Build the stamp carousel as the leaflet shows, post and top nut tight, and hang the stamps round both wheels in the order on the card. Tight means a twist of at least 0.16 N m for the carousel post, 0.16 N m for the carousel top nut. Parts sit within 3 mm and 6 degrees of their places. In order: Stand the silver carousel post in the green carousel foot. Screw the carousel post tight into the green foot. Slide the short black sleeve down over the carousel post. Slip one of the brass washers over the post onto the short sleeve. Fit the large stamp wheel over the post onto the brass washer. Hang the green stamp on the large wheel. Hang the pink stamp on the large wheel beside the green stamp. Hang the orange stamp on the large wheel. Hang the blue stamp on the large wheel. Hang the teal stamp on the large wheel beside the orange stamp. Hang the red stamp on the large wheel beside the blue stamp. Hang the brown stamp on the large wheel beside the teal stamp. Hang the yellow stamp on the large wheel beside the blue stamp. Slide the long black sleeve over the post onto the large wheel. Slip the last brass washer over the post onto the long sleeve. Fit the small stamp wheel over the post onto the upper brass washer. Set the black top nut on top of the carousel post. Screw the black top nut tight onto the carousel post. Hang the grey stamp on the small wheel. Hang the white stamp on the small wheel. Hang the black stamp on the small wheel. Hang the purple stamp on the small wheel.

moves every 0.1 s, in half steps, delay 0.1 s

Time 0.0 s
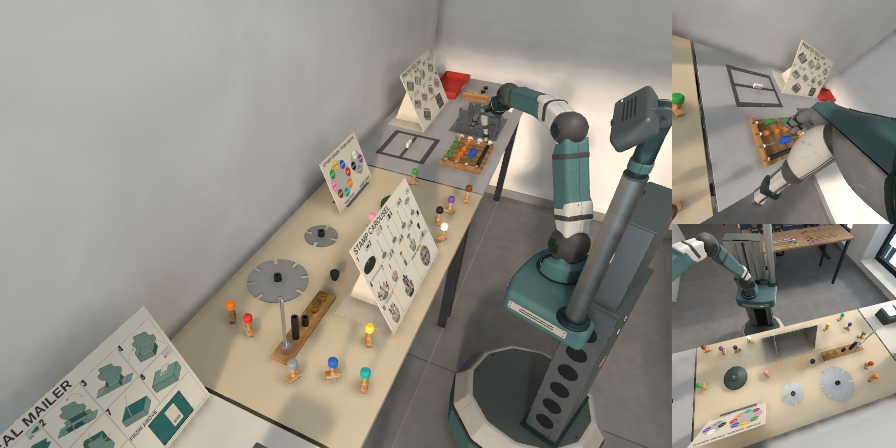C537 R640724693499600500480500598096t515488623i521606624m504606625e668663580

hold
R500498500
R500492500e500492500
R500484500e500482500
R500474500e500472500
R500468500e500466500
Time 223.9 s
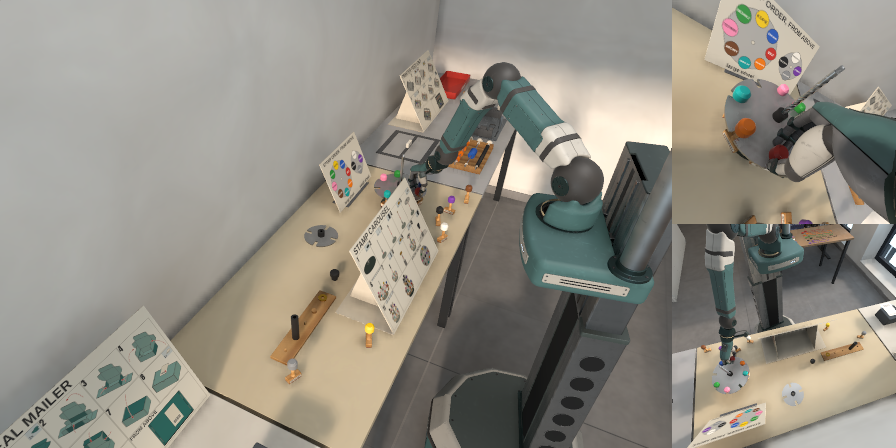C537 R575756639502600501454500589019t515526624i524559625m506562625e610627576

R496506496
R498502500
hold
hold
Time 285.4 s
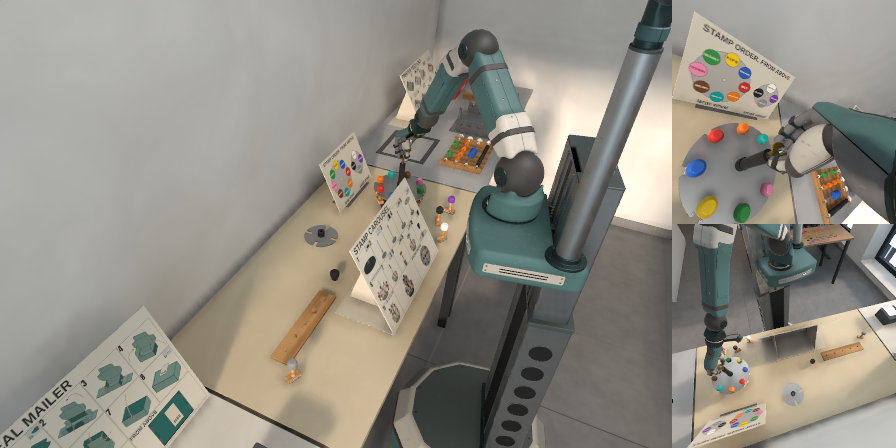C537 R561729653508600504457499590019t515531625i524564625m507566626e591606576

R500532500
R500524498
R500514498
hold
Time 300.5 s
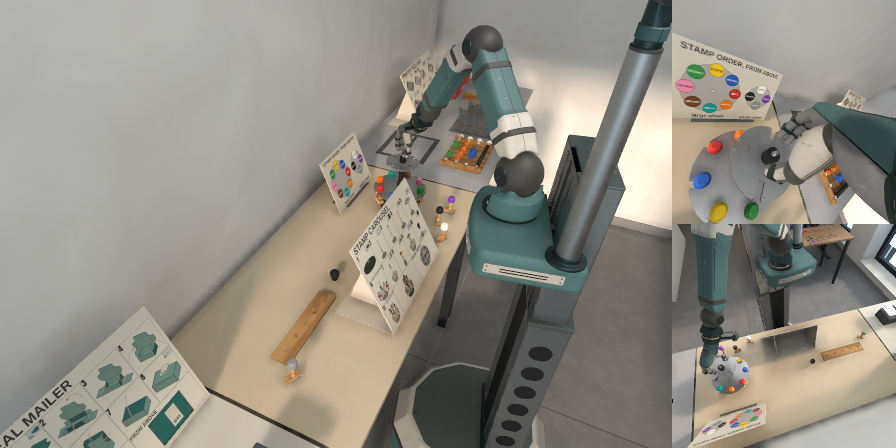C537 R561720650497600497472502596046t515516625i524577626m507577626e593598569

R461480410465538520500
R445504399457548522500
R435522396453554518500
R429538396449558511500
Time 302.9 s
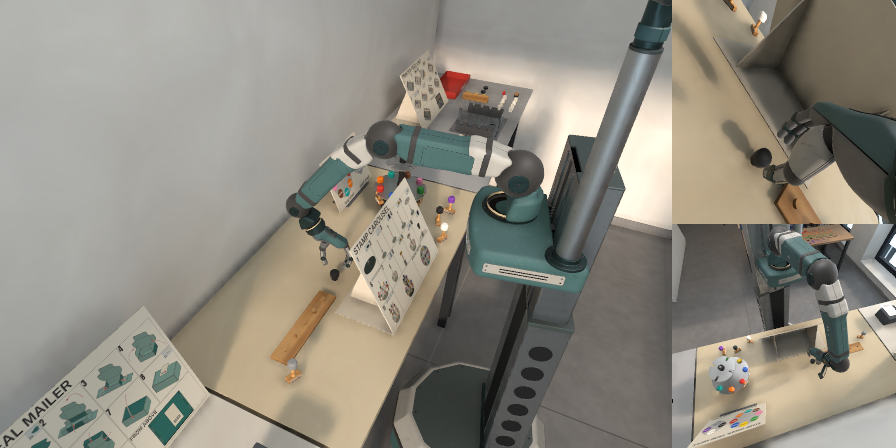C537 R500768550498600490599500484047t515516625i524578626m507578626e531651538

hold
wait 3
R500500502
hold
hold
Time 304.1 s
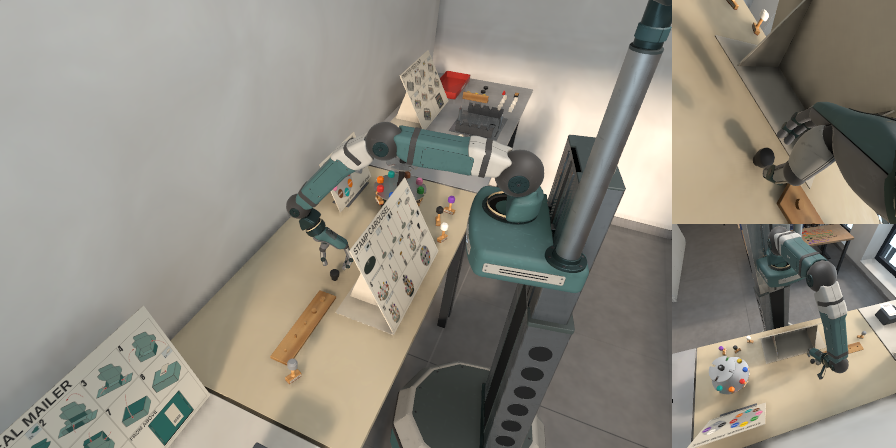C537 R500770551498599490599500484047t515516625i524578626m507578626e531654539

R500538498
R500534500500500500500t500506500i500495500m500494500
R500524500
R500514500t500505500i500495500m500494500
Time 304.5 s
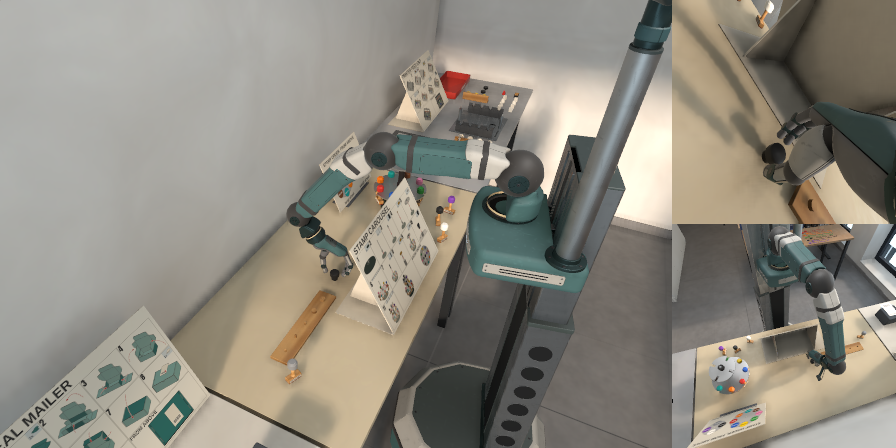C537 R500777551499599490599500484039t515520625i524574626m507573626e530661539

Rt500505500i500494500m500494500
Rt500504500i500494500m500494500
Rt500505500i500494500m500494500
Rt500505500i500494500m500494500
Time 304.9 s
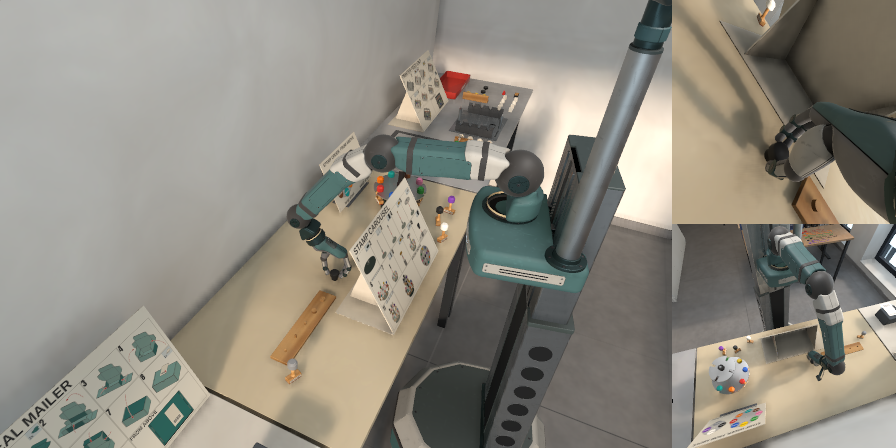C537 R500778551498600490599500484028t516524625i524567626m507567626e530661539

Rt499500500i500494500m500499499
Rt500502500i500499500m500497499
Rt500509498i500497499m499495498
Rt501516496i499495498m499492497
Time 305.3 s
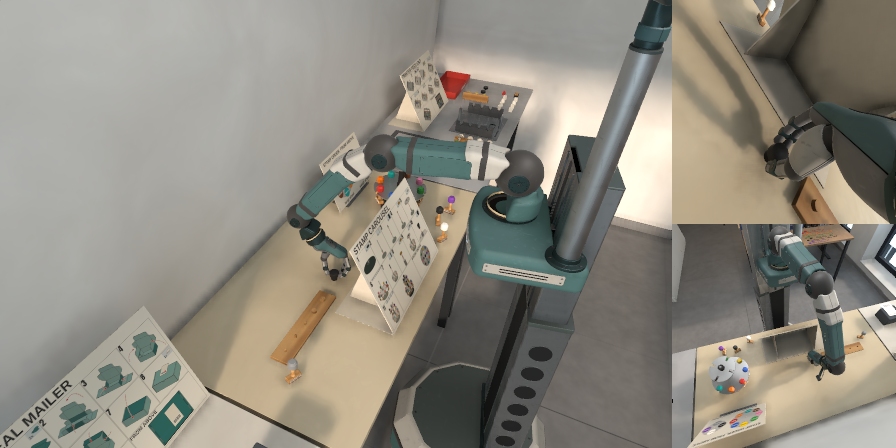C537 R500778551498600490599500484026t515524625i524565626m507565626e530661539

Rt502519495i499493498m499491497
Ri499493498
Rm500490496
Rt501517495i499492497
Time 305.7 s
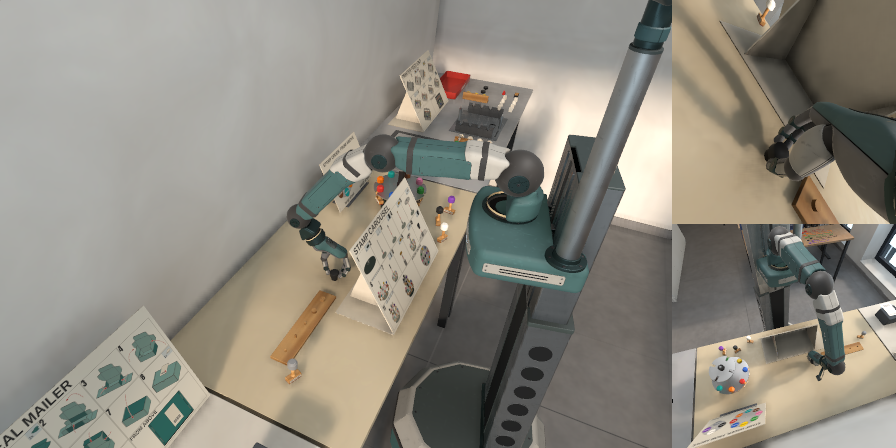C537 R500778551498600490599500484024t516526625i524564626m506565626e530661539

hold
hold
R500492500
R500482500
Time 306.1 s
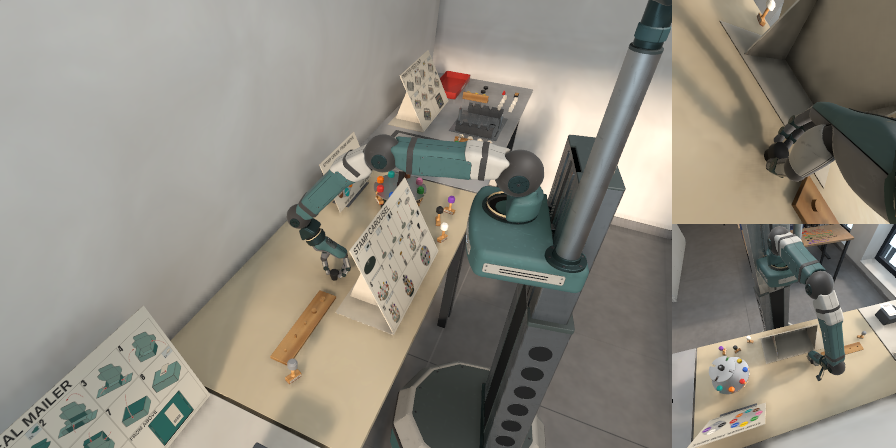C537 R500777551498600490599500484023t516526624i524564625m506565626e530661539

R500466502
R504450506498498502500
R513432521494494508500
R526422539487488517500
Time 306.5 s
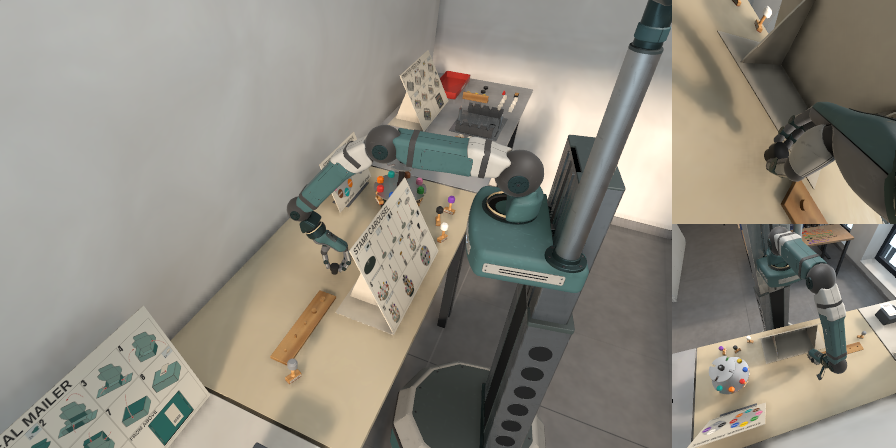C537 R500768552496599488599502485023t516526624i524564625m506565626e531650540

R543420566483482527500
R555424587480474537500
R563430599482466543500
R567436604486460545500
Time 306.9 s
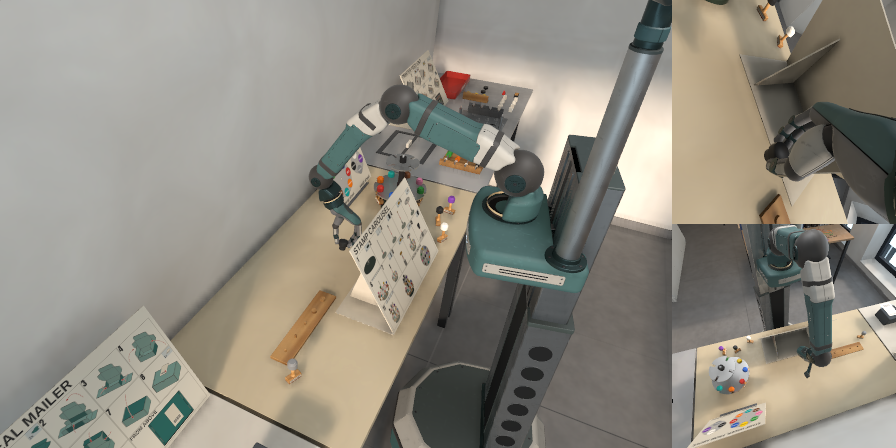C537 R510752568475593473597526501023t516526624i524564625m506565626e544626552

R565444604494456546500
R563448603500454544500
R559452601506450540500
R557454601512448535500
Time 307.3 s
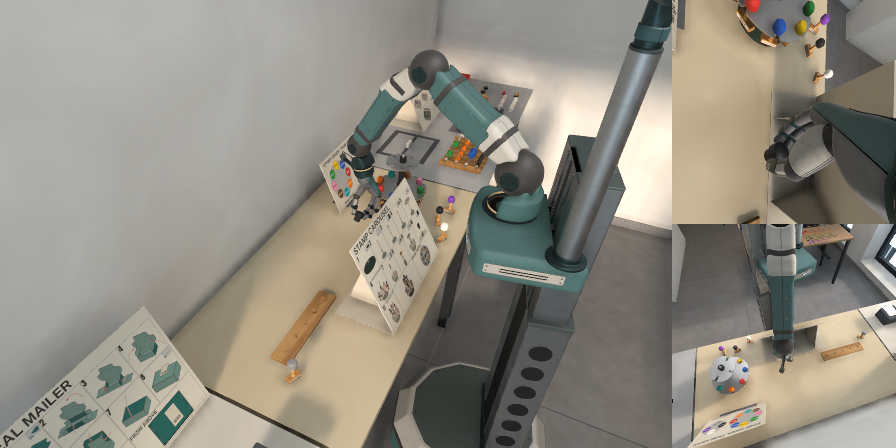C537 R523741590459582460579554530023t516526624i524564625m506565626e562611562

R553454603518444531500
R553452605525442527500
R551452605531440522500
R553452603535436516500
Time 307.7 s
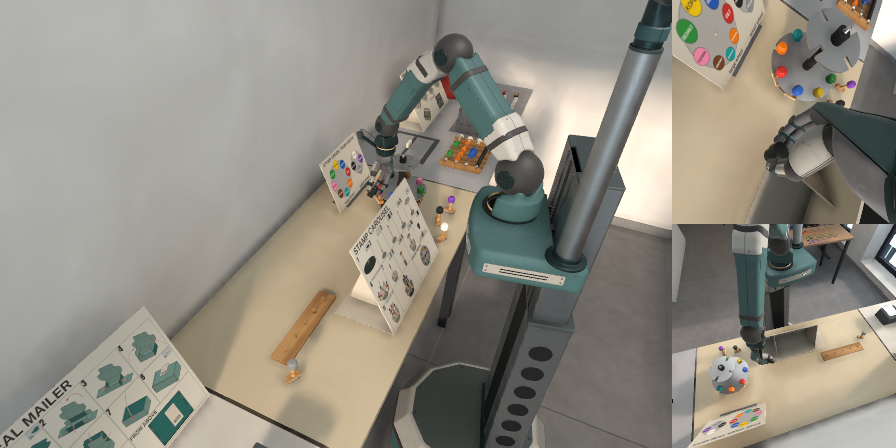C537 R534731611460581456548559565023t516526624i524564625m506565626e576604567

R551454601538434510500
R549454603540432502500
R549456601544432496500
R547456597547432490500
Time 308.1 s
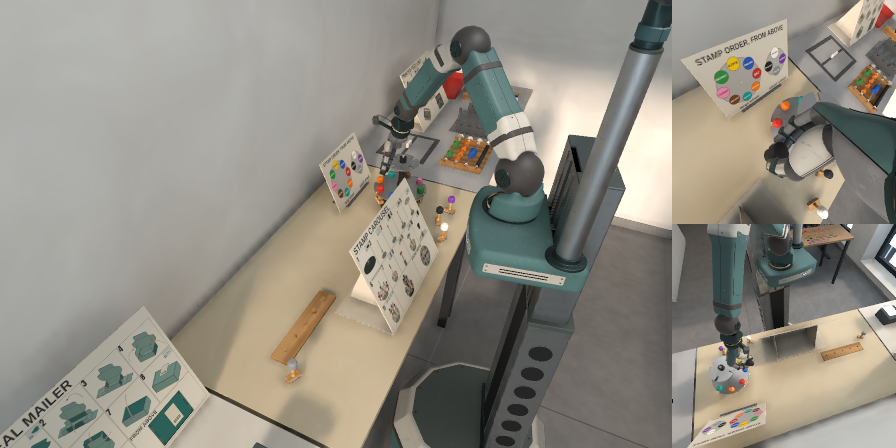C537 R545722633477591465508537592023t516526624i524564625m506565626e585601569

R545460593549432485500
R543466588547434478500
R540476576543444476500
R531486560535456478500
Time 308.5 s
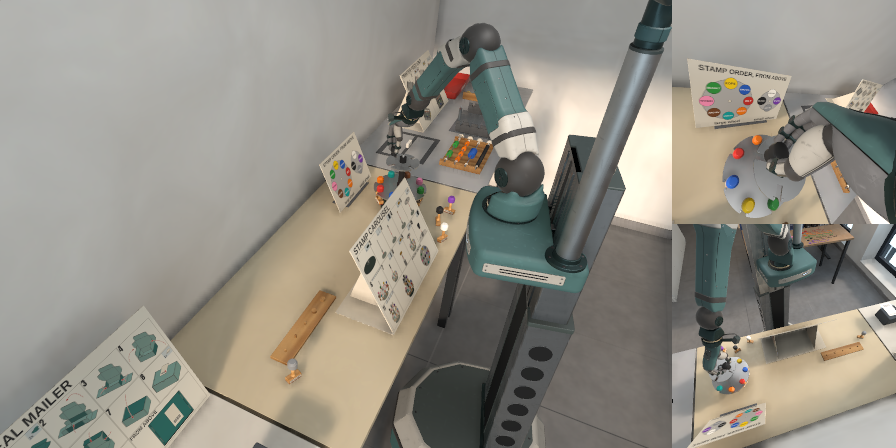C537 R554715651500600491467508594023t516526624i524564625m506565626e590600570

R520496537525470483500
R511502521515484491500
R506502508506494496500
hold
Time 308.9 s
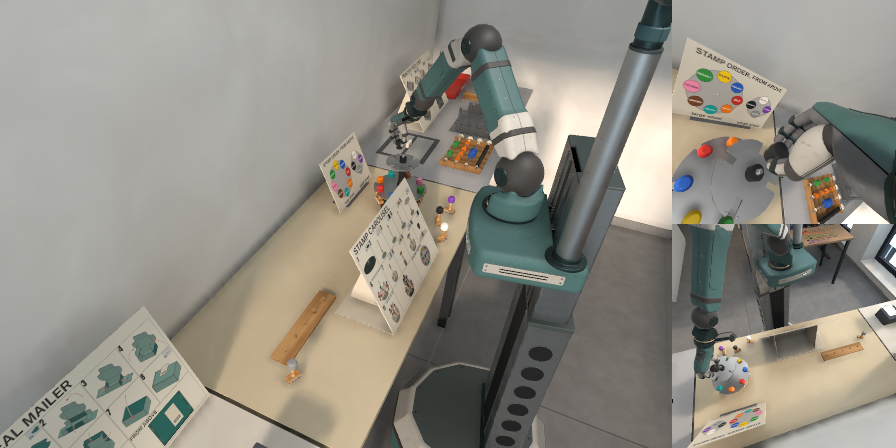C537 R557715657509600504454500589023t516526624i524564625m506565626e591601572

R502498500502500500500
hold
R500500500
hold
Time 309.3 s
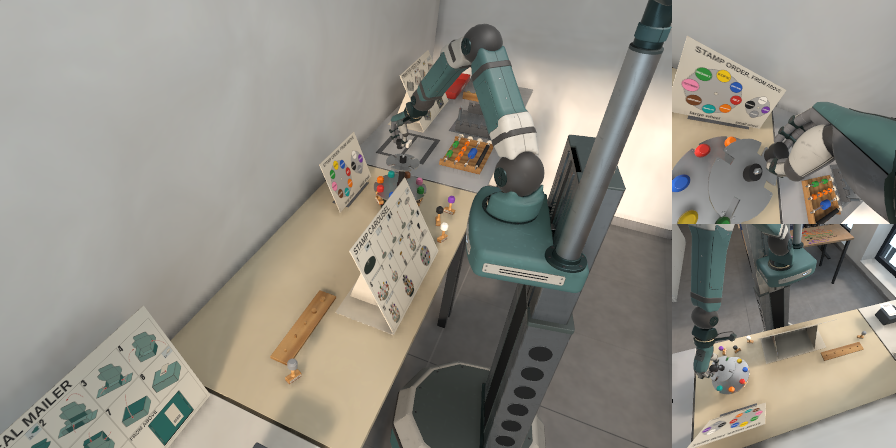C537 R558715657509600505454500589023t516526624i524564625m506565626e591601571

hold
Rt500518495i498493498m500491497
hold
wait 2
R500500498
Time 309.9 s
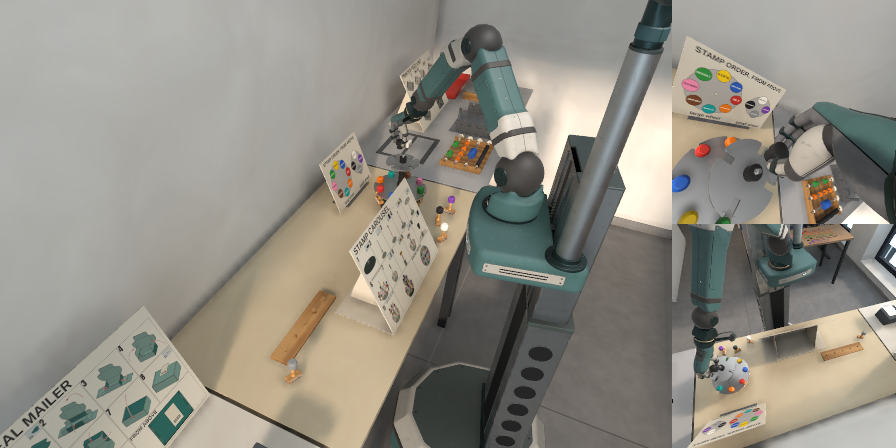C537 R558715657509600505454500589024t515526624i523564625m507565626e591601572

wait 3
R504502494
R511504489502498500500
R515508483504498498500
R515512481506498500500
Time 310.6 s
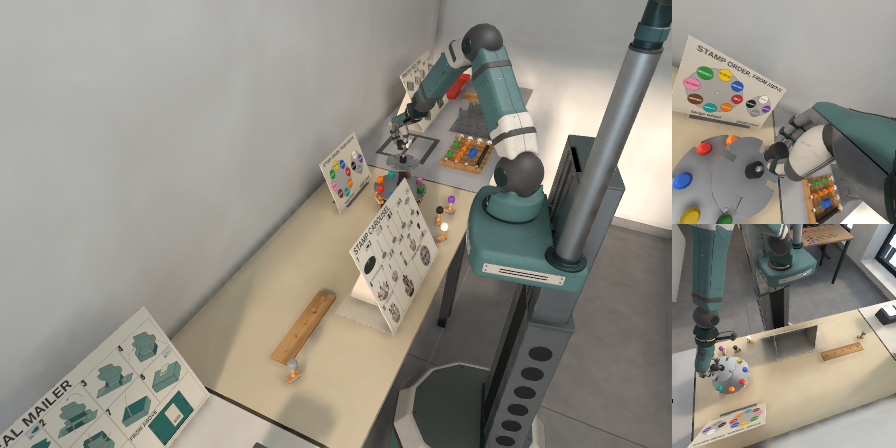C537 R559716656509599506454499589024t515526624i523564625m507565626e592600571

R513516485
R509518490502500500500
R504518494
R502516498
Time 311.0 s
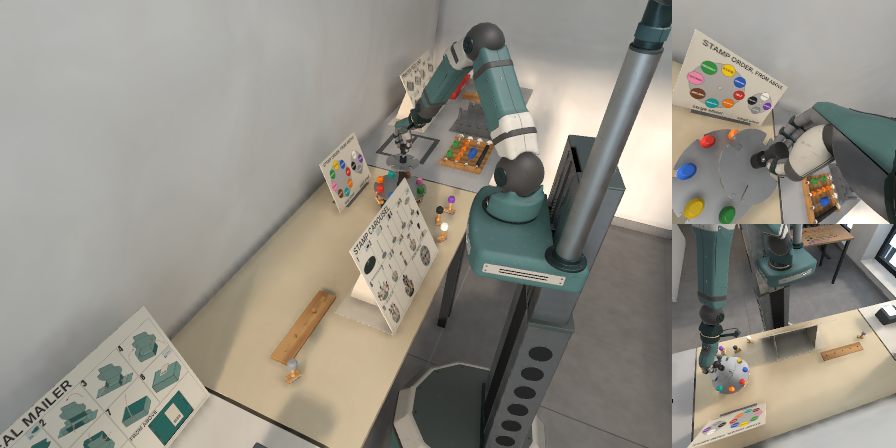C537 R561719653509599509453497588024t515526624i523564625m507565626e592600571

R500510500
R500506500
hold
R500502498
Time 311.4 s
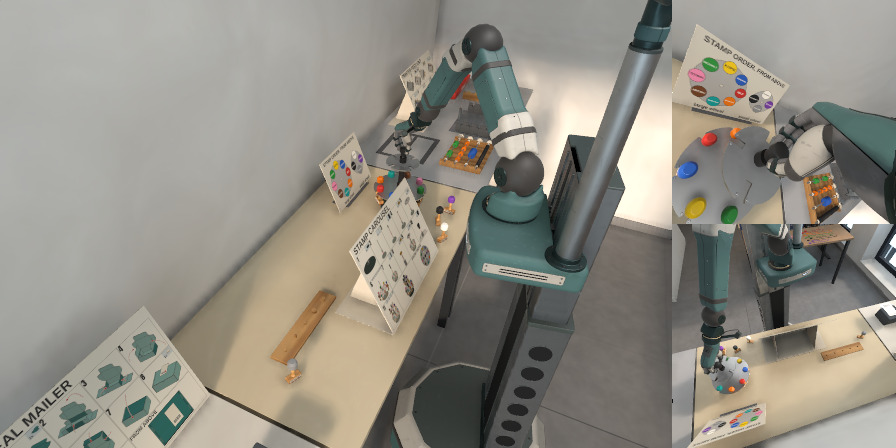C537 R561721653509599509453497588024t515527624i523565625m507566626e592601572

hold
R502502498
R500502498t501512497i499494498m500492497
Rt500504499i500498499m500497499
R502502498t500499500i500501500m500501500
Rt500497500i500503500m500503500
Rt500495500i500505500m500505500
Rt500491500i500509500m500510499
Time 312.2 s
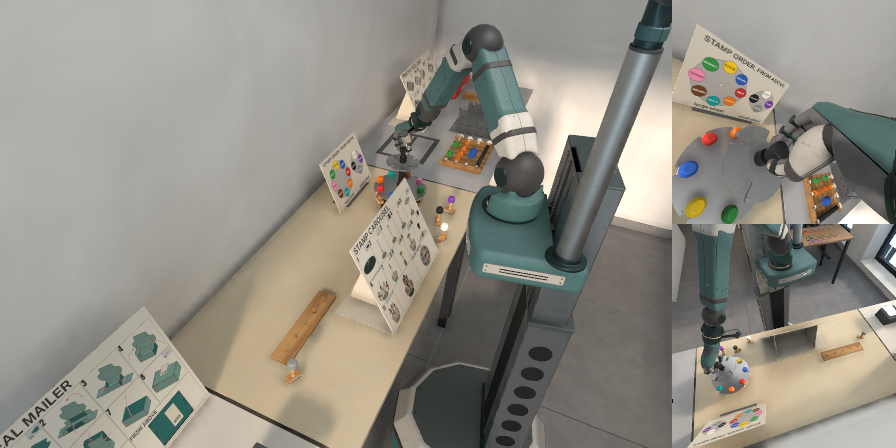C537 R561721653509599509453497588029t515525624i524568625m507569626e592601572

Rt500494500i500508500
Rt500497500i500504500m499504499
Rm499499500
R498500500m500498500
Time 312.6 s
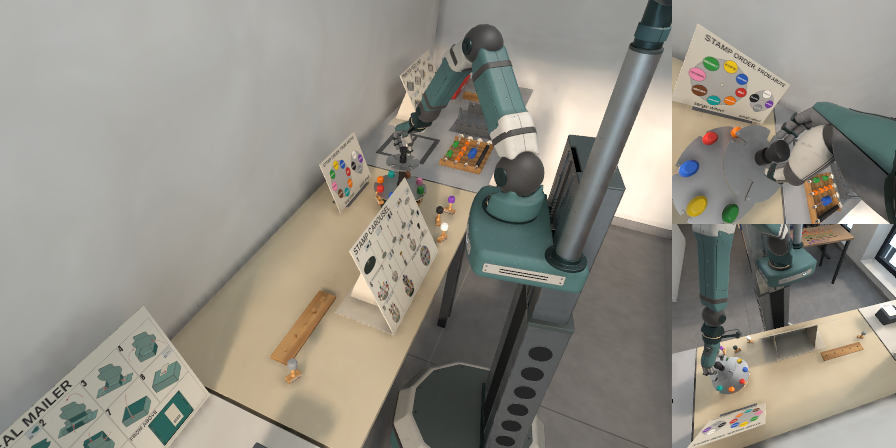C537 R561721653509599508453497588043t515518624i524576625m506576625e592601572

hold
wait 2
R496500500499476482500
R494500500498450462500
R492502498499426446500
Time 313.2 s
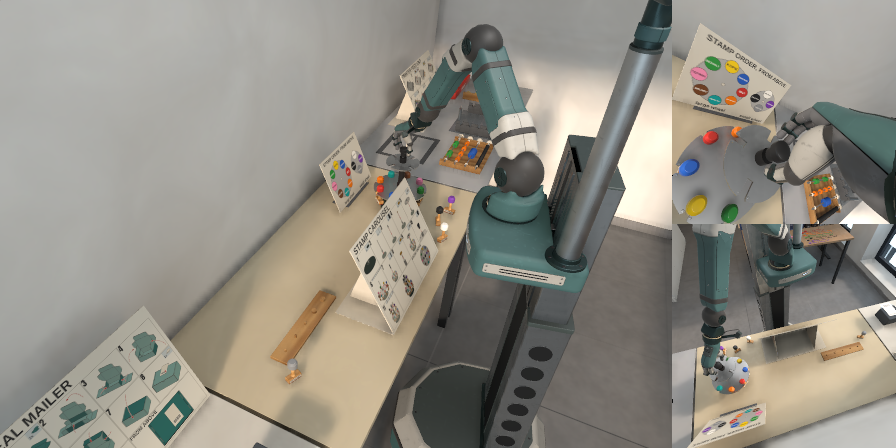C537 R561721653516598510444501583043t515518624i524576625m507576625e591602572

R492504496497412440500
R494504494495404440500
R494502494495400442500
R498502494493400448500
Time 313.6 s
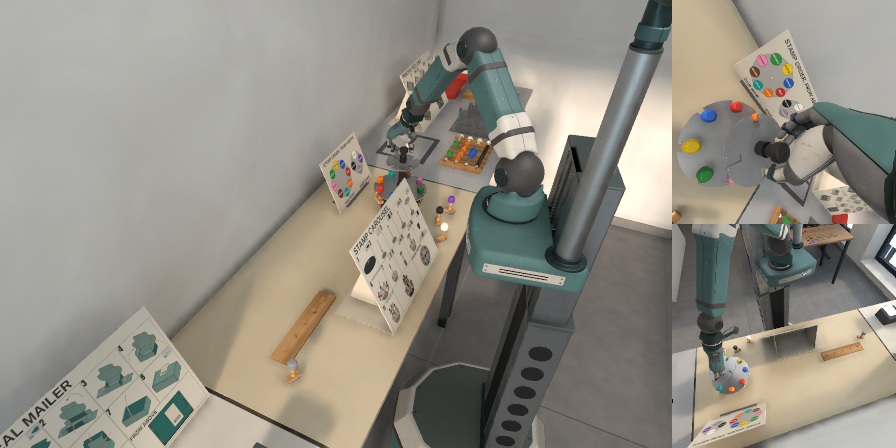C537 R561721653544586528413533535043t515518624i524576625m507576625e588604573

R500502492493398452500
R504502492490398455500
R506502494488398459500
R508500496486398463500
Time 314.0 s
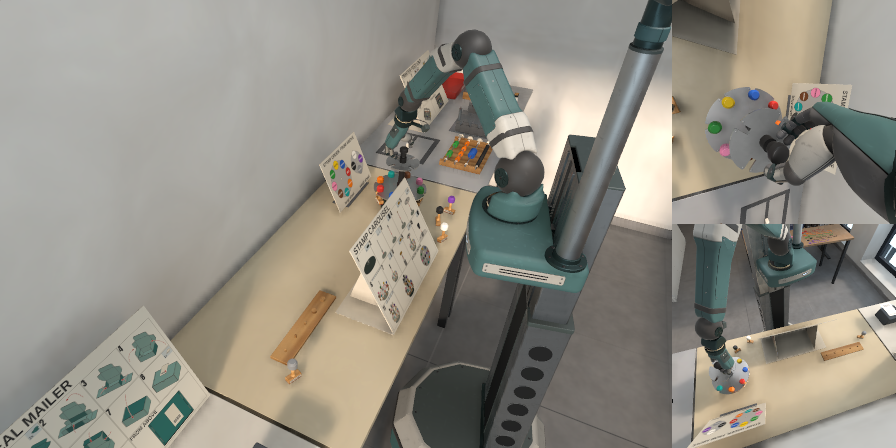C537 R561721652540573555427562471043t515518624i524576625m507576625e586606574

R508500498486396469500t500504500i500495500m500495500
R510500501483398473500
R512498501481400479500t500504500i500495500m500495500
R510498503483414485500t500504500i500495500m500495500
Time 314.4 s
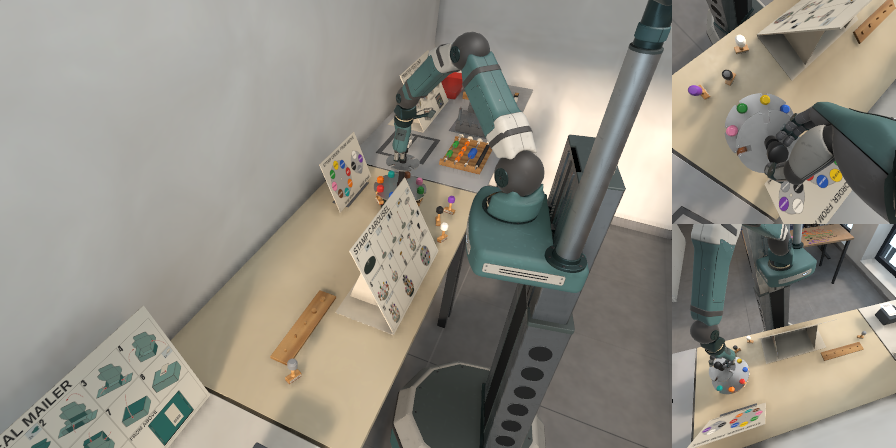C537 R562721652510574566480567428035t515521624i524571625m507571625e586608576

R508498504484432491500i500495500m500495500
R504500502490460495500t500504500i500495500m500495500
Rt500499500i500495500m500495500
R500500500500498500500i500495500m500499500
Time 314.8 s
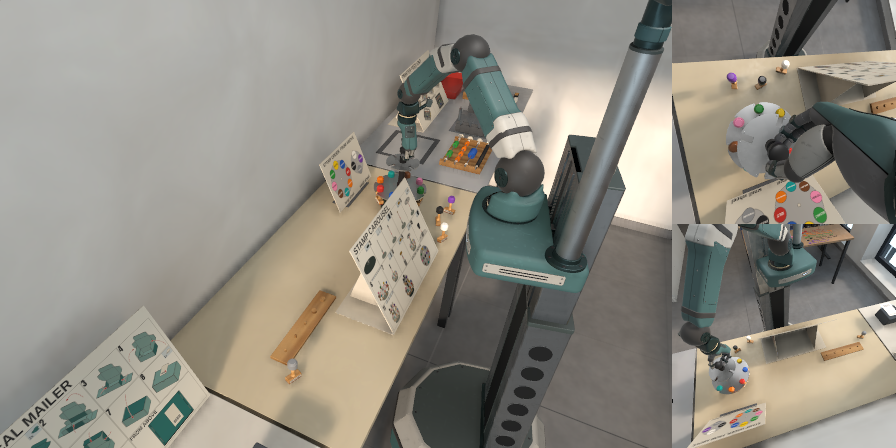C537 R562721652488580559515560422027t516523624i524566625m507566626e587609577

Rt499502500i500499500m500498499
Rt500507499m500497499
R500500502500506500500t500510498i499498499m500496498
R498500502500530500500
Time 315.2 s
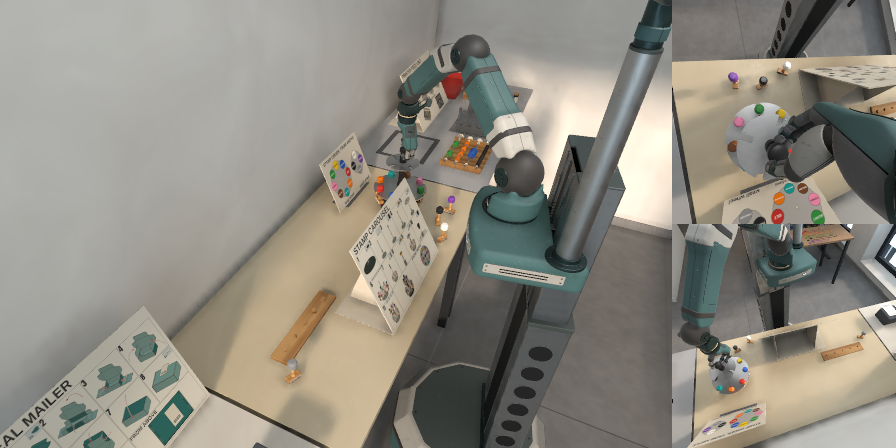C537 R562721652489580559514560421026t516524624i524565626m507566626e587609577

R494500502500560500500i499496499m499494498
R490502501500586500500t502509499
R488502503500604500500i500495499m500492498
R488502507500614500500t502510498
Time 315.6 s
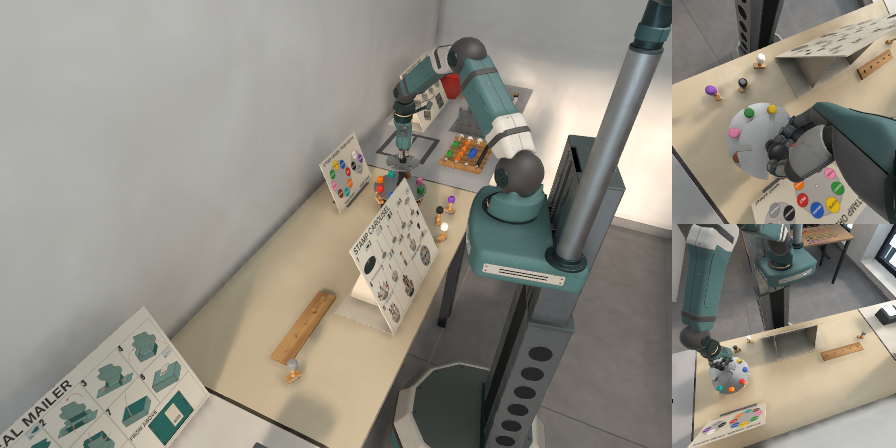C537 R562721652522580556472560425025t514525624i524564625m506566626e584612579

R491502510500616500500t502511498
R493502512500618500500i499495498
R497502512500620500500
R499502514500622500500
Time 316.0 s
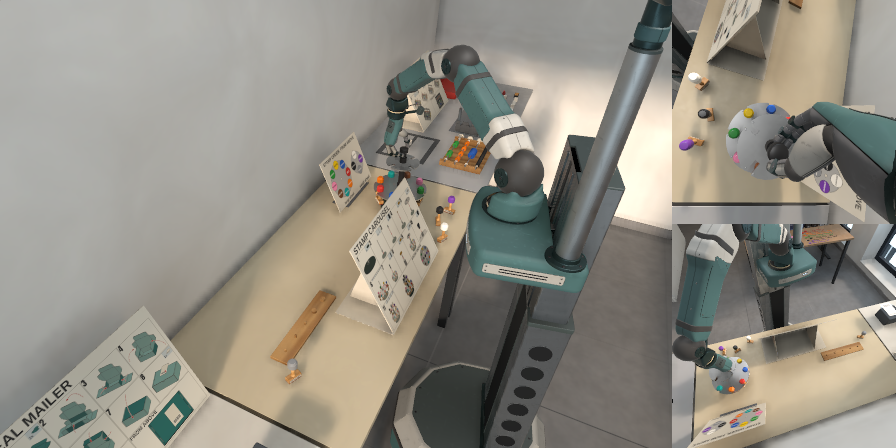C537 R561721653556580522426560470025t515525624i524564625m507566626e582619582

R503502514500624500500
R507502512500624500500
R509502511500624500500
R511502511500624500500
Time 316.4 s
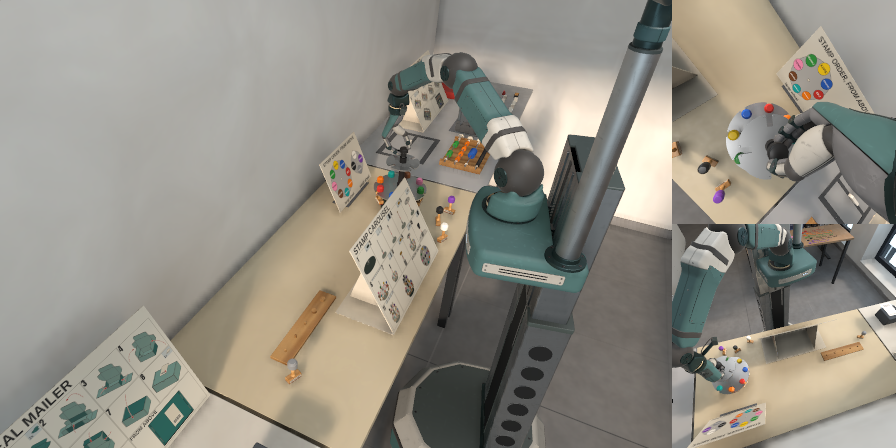C537 R561721654553580472430560537025t515526624i524565625m507567626e584624586

R514502507500626500500
R516502505500626500500t502509497i498494498
R516502501500624500500
R516502497500624500500
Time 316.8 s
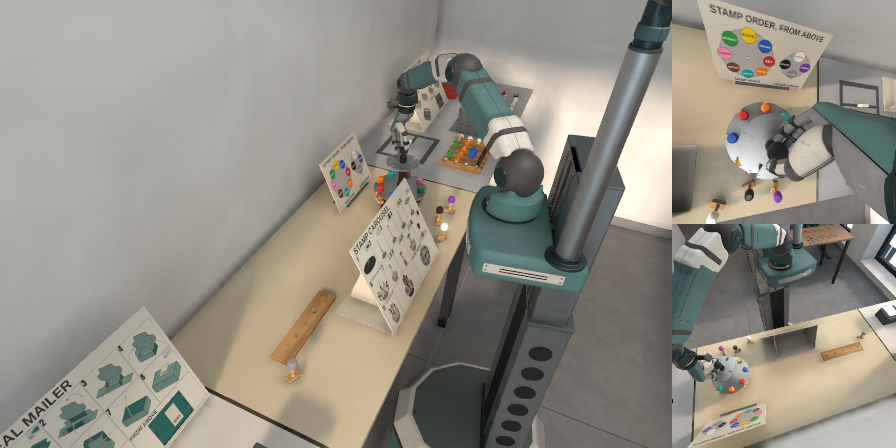C537 R561721655512580441484560578025t516526624i524565625m507566626e588623587

R516502495500624500500
R515502491500622500500
R513502489500620500500
R509502486500620500500
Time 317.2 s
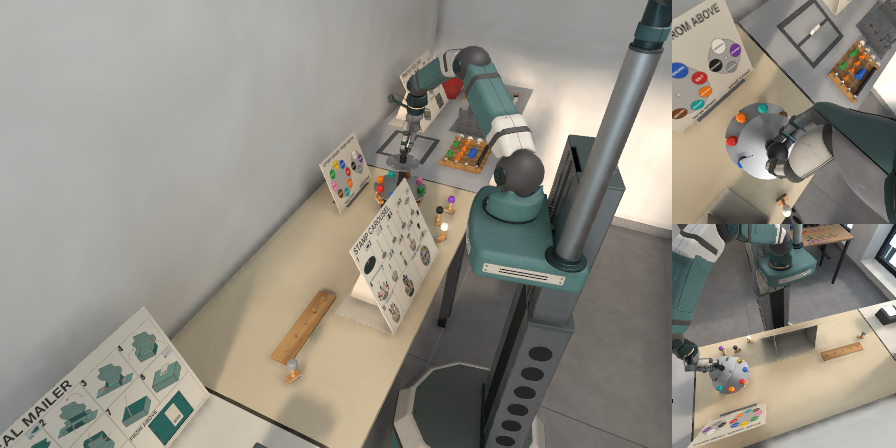C537 R563721654463580453549560564025t517525624i523565625m507566626e592617585

R507502486498618500500
R505500484498614500500
R501500484500614500500
R499502486500612500500
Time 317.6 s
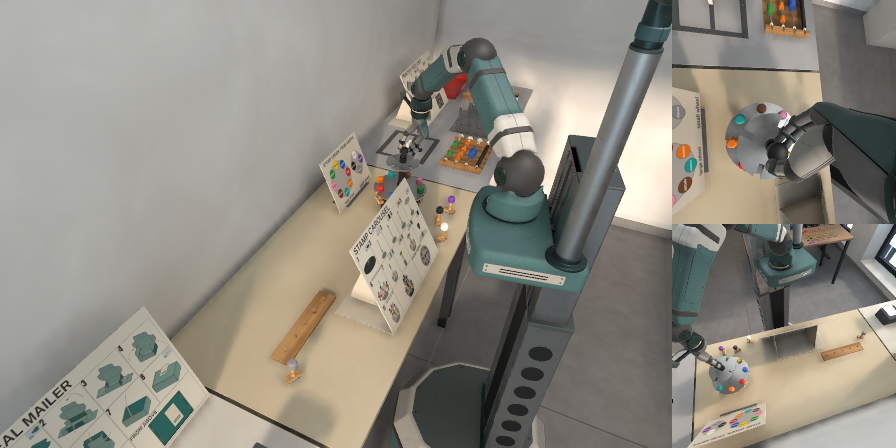C537 R563721653440580495579560508025t517525624i523565625m507566626e592611581

R497500486500612500500
R493500488498610500500
R491500489498606500500
R492500492500592500500
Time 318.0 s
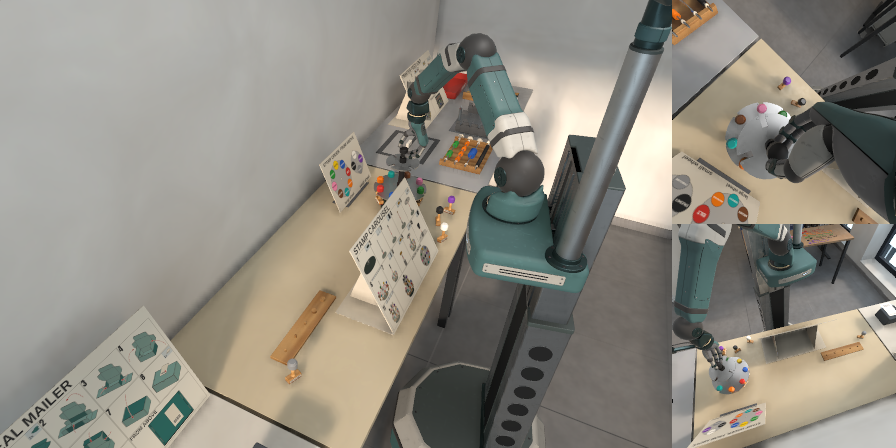C537 R563721653453580538562560450025t517525624i523565625m507565626e590608578

R494500496500572500500t500510498i500495499
R496500498500540500500
hold
R500500500500502500500
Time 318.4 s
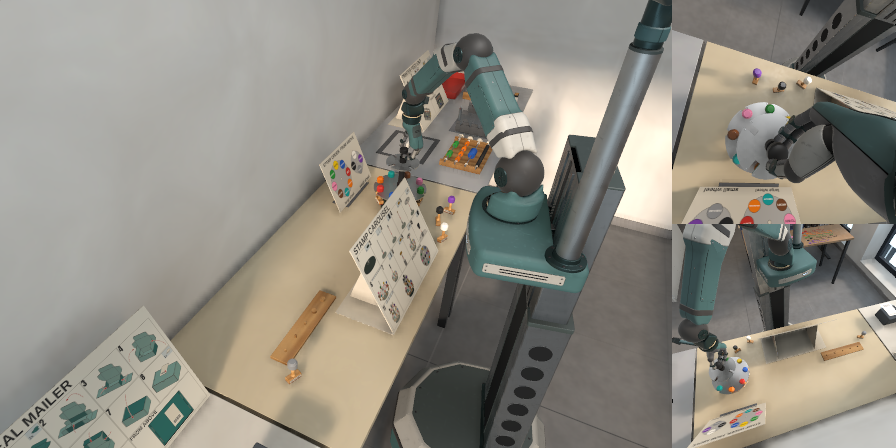C537 R562721652468580551542560432025t516525624i524564625m507565626e588608577

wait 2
Rt500508499i499496499m499494498
Rt500503500i500499500m500498500
Rt500499500i500501500m500501500
Rt500497500i500503500m500504500
Rt500495500i500505500m500506500
Rt500494500i500508500m500508500
Rt500497500i500506500m500505499
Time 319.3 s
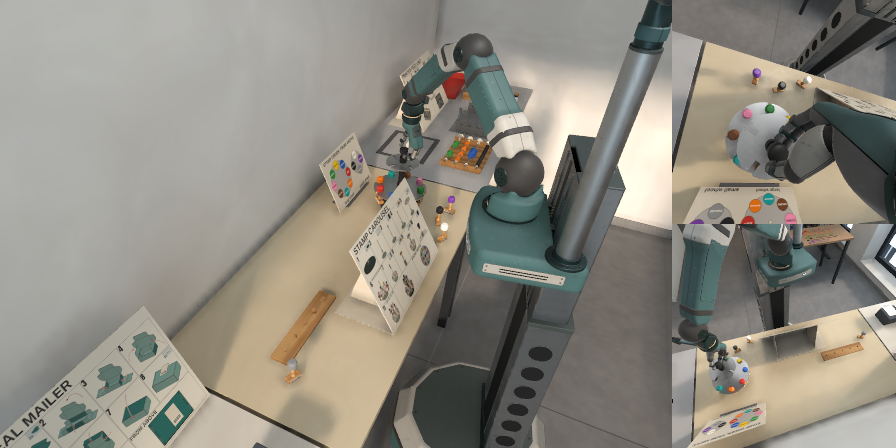C537 R562721652468580551542560432034t515521624i524569625m506570626e588608577

Rt500501500
R500500500500496500500t500502500
R502500502500470500500
R504500504500442500500
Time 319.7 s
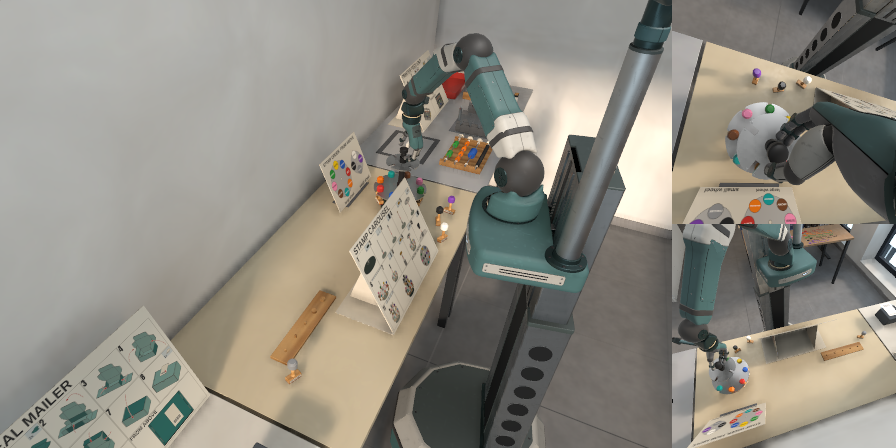C537 R562721652467580550544560433039t516520624i524573625m506574625e589608577

R508500508500416500500
R507500510500400500500m500499500
R505500510500392500500
R501500510500390500500
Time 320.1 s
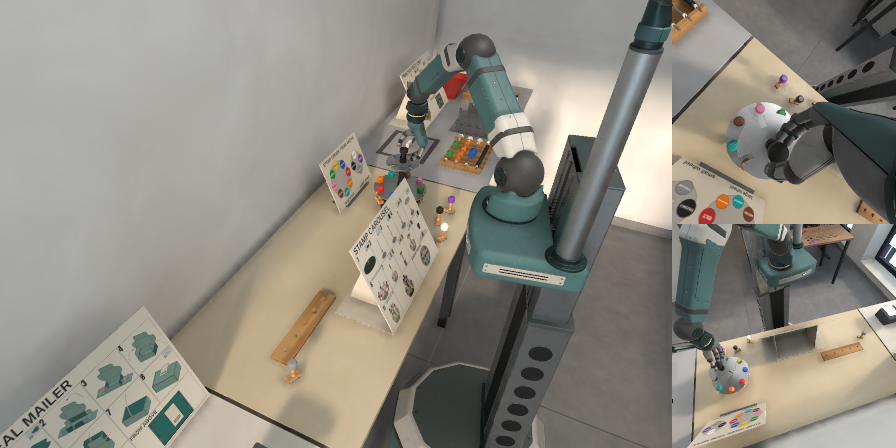C537 R563721653444580522574560471038t516520624i524574625m506573625e591609579

R499500512500388500500
R497500512500388500500
R495500512500386500500
R493500510500384500500
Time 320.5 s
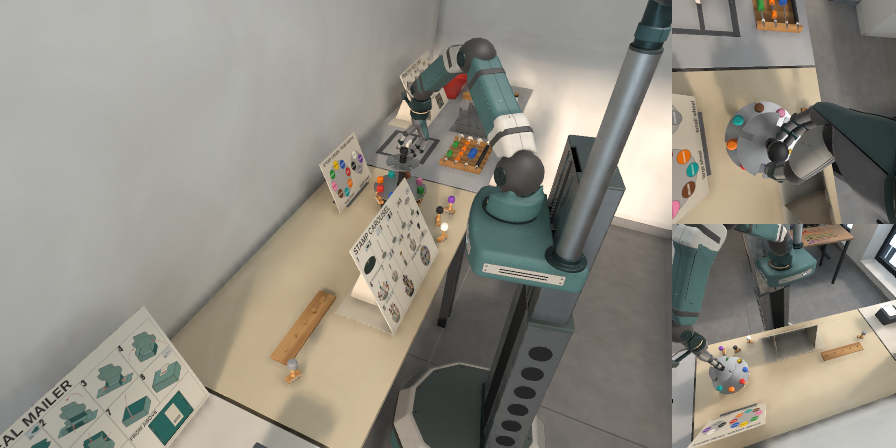C537 R562721654445580475573560532038t516520624i524574625m506573625e592614583

R491500510502382500500
R490500507502380500500
R488500503500380500500
R488500501500378500500
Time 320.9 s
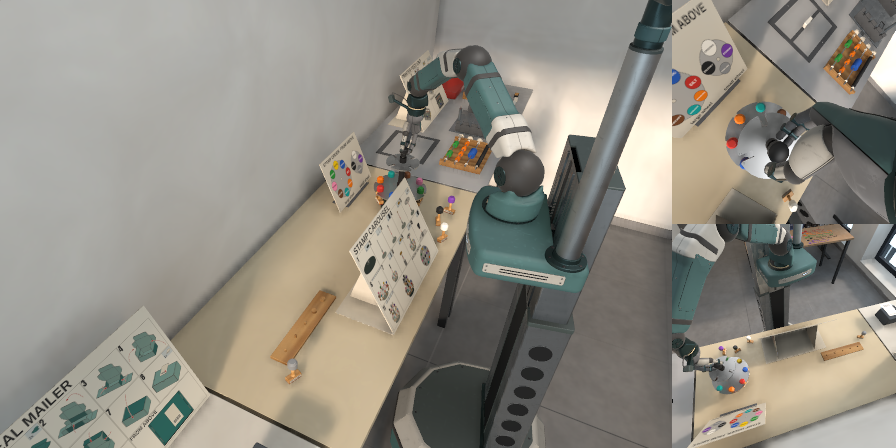C537 R562721654481580443525560576038t516520624i524574625m506573625e590621586

R488500497500378500500
R486500495500376500500
R488498493500376500500
R489500489500376500500
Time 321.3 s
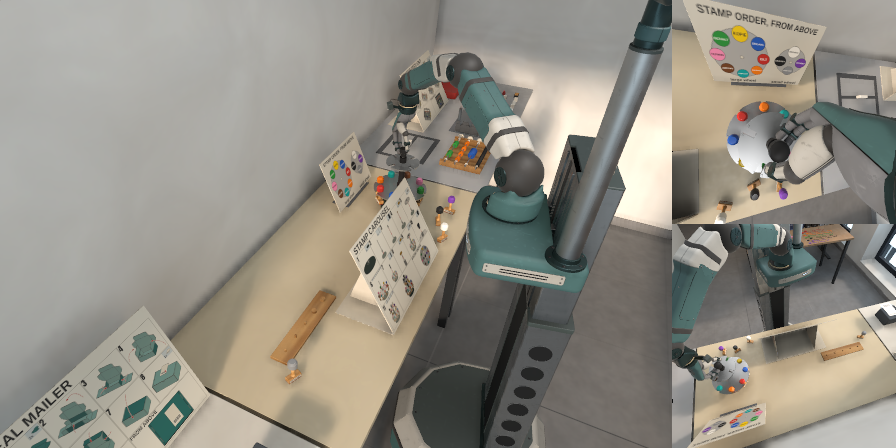C537 R561721654532580449458560568038t516520624i524574625m506573625e586625587

R493500488500376500500
R495500488500376500500
R497500488500378500500
R501500486500378500500
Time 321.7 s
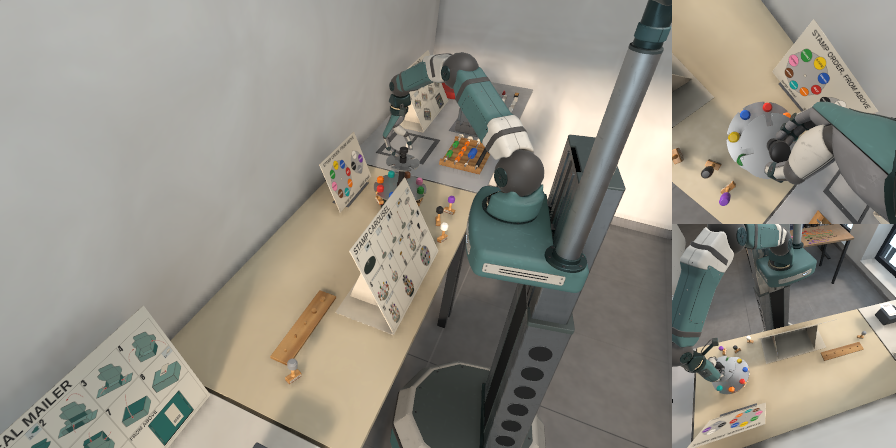C537 R561721653560580499420560502038t516520624i524574625m506573625e583622584

R505500486500380500500
R507498488500380500500
R507498490500382500500
R508500492498384500500t500504500i499495500m500496500
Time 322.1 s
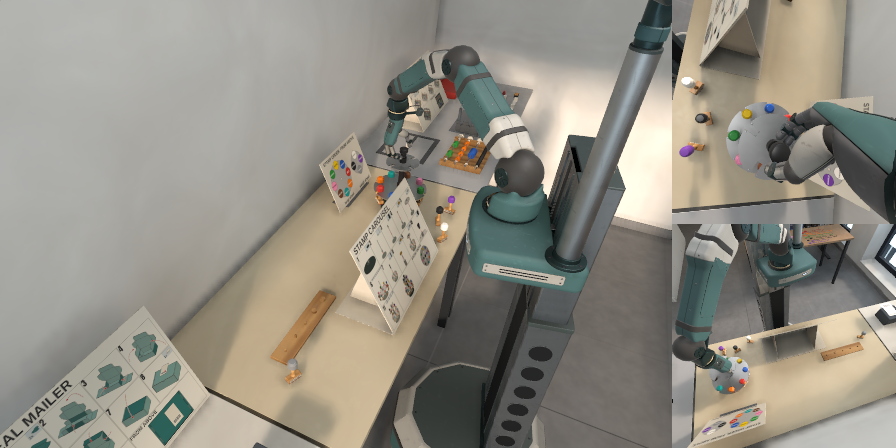C537 R561721653545580540440560448038t516520624i524574625m506573625e583615580

R510500495498386500500
R512500497500390500500t500504500i500495500m500495500
R510500499500406500500t499499500i500495500m500496500
R508500498500428500500i500495500m500496500
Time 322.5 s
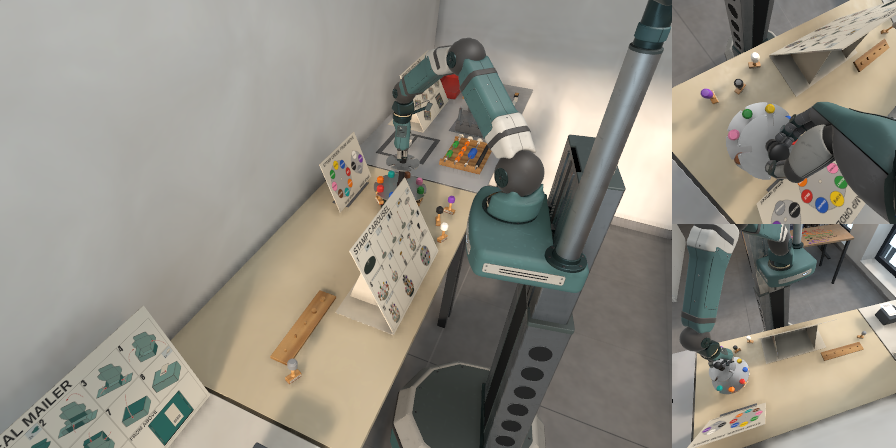C537 R562721652504580560495560421030t516523624i524568625m506568625e586610578

R504500500500458500500i500495500m500495500
Ri500495500m500495500
Rt500502500i500499500m500499500
R500500502500506500500t500506499i499498499m500498499
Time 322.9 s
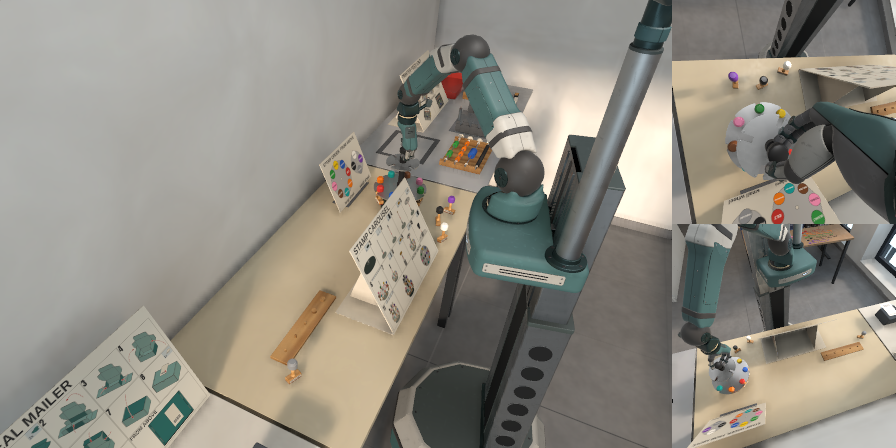C537 R562721652488580559516560422028t515522624i524564626m506565626e587609577

R498500502500532500500t501510498i499496498m500497498
R494500502500560500500t501510498i499495498m500495498
R490500503500588500500t502510498i499494498m500493497
R490500503500604500500
